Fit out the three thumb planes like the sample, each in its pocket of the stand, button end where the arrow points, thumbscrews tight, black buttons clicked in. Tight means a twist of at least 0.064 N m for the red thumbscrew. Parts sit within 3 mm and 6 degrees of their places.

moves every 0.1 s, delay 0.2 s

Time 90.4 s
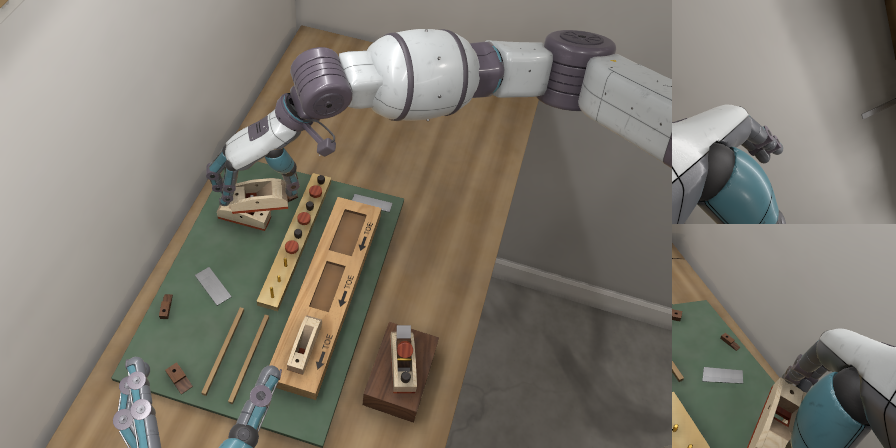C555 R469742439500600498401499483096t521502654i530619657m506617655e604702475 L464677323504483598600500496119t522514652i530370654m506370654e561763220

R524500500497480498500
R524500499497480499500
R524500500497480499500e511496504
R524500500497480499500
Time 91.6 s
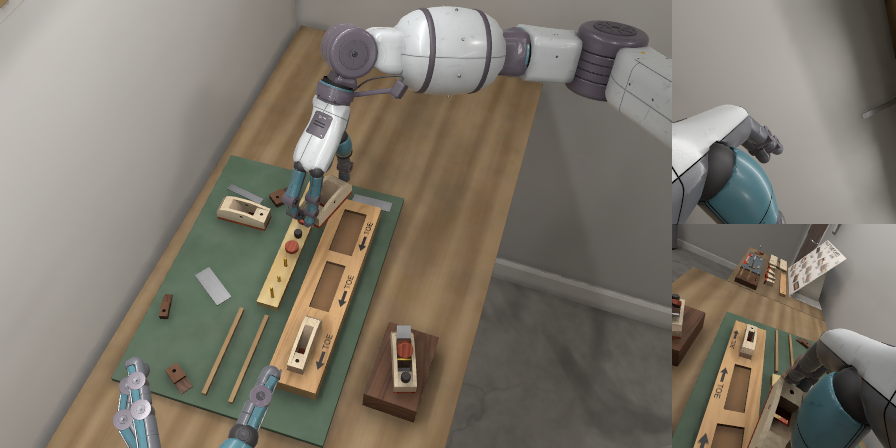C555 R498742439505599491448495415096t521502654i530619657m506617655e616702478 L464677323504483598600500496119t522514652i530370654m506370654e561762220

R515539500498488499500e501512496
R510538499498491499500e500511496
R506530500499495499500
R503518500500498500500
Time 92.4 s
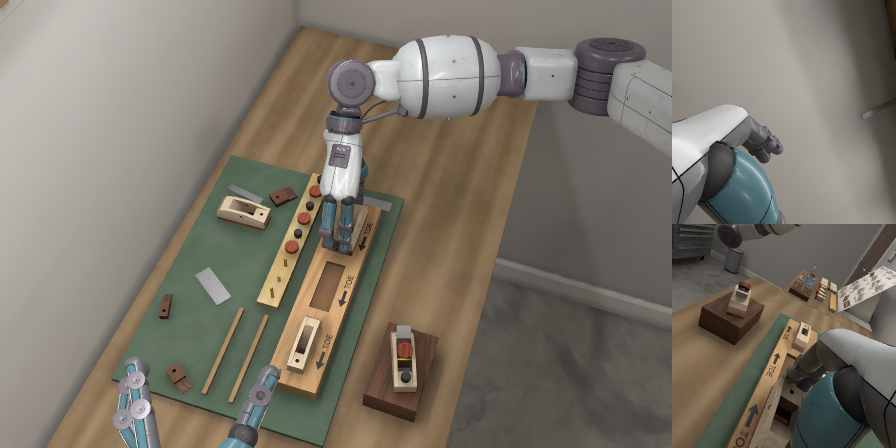C555 R506762438508599488469491405096t521502654i530619657m506617655e617708476 L464676323504483598600500496119t522514652i530370654m506370654e561763220

hold
R499501502500500499500
R499503503
R498504504499499499500
R499504504499499499500
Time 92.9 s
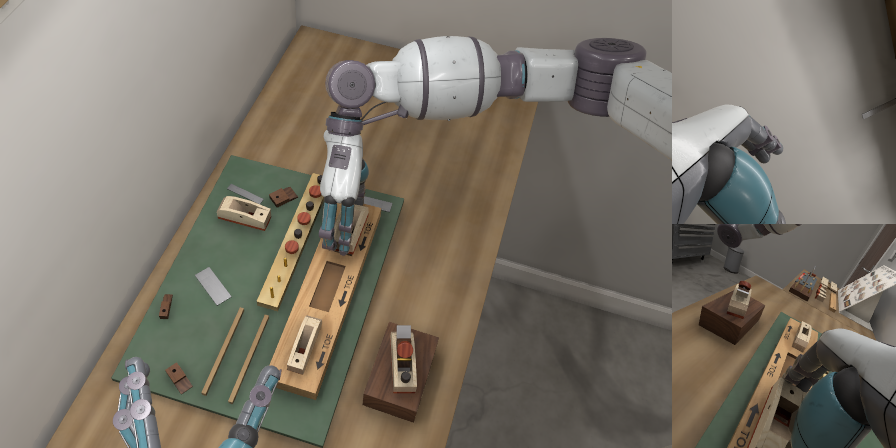C555 R506762439508599488469492405096t521502654i530619657m506617655e616708476 L464677323504483598600500496119t522514652i530370654m506370654e561763220

R499504503
R499504501
R499504501501500500500
R499502502502500501500t501517500i499498500
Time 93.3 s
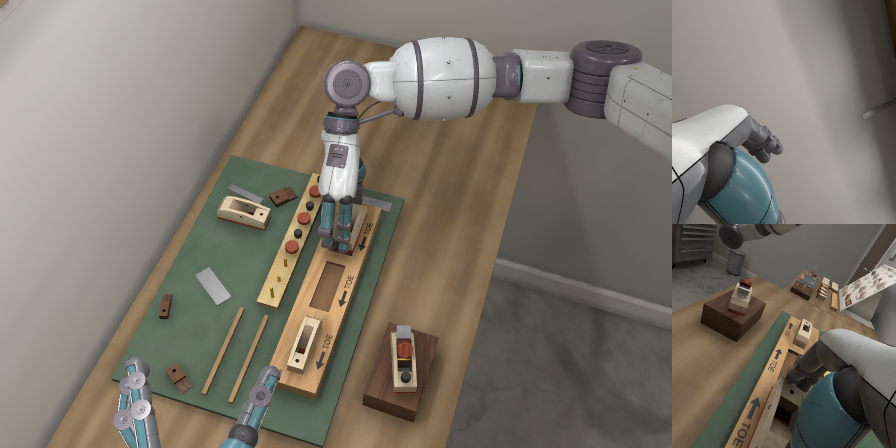C555 R506764440509599487469491405096t521502654i530619657m506617655e615709475 L464677323504483598600500496119t522514652i530370654m506370654e561763220

R500502501504500502500
R501503499506500504500
R502503498506500505500
R503503498504500505500
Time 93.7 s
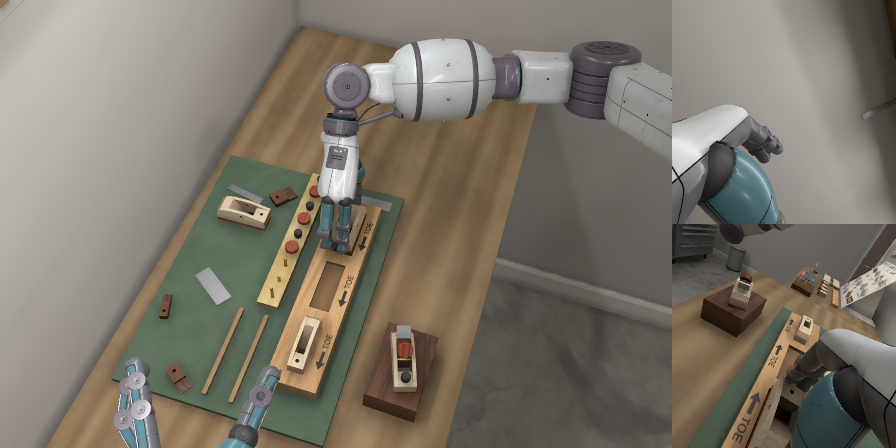C555 R505765440507599491469494405096t522502653i529620656m506617655e616709476 L464677323504483598600500496119t522514652i530370654m506370654e561763220

R502503499
R501504500500500502500
R500503500
hold
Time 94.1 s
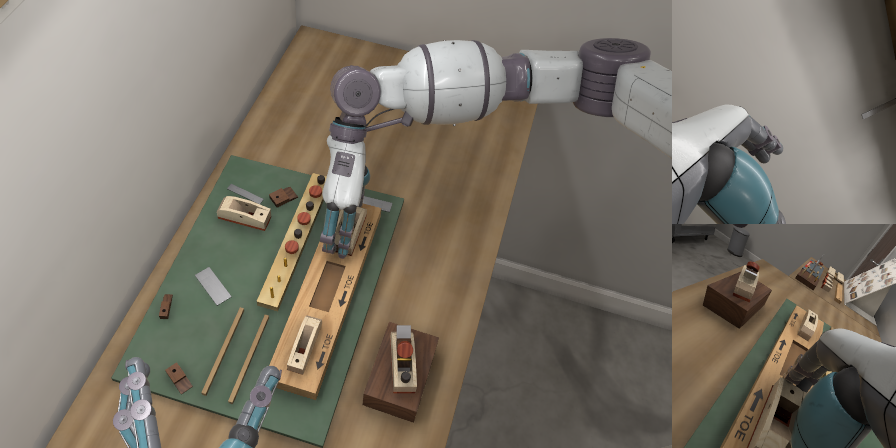C555 R506766440502600496470497405096t522502653i529620656m506617655e619709476 L464677323504483598600500496119t522514652i530370654m506370654e561763220

hold
Rt499517501i500498501
Rt499513500m500495500
Rt500504500i500499500m500498500
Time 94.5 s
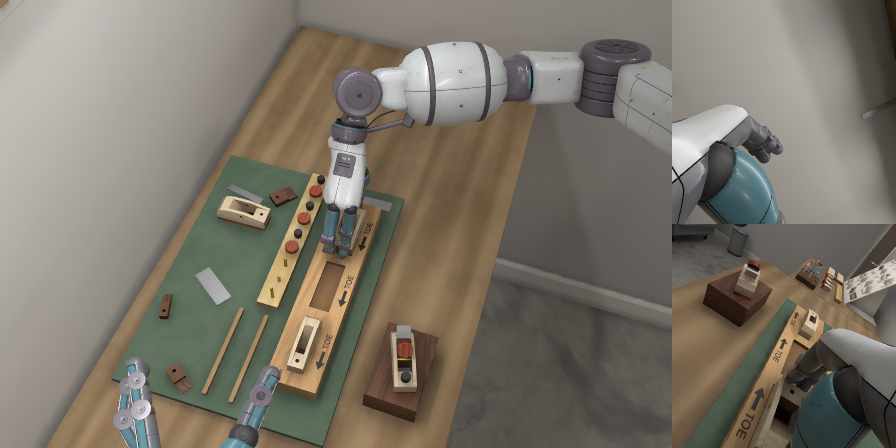C555 R506767440501600496470496405096t522503653i529620656m506618655e620709476 L464677323504483598600500496119t522514652i530370654m506370654e561763220

Rt500499500i500499500m500499500
Rt500498500i500501500m500499500
Rm500501500
Rt500499500
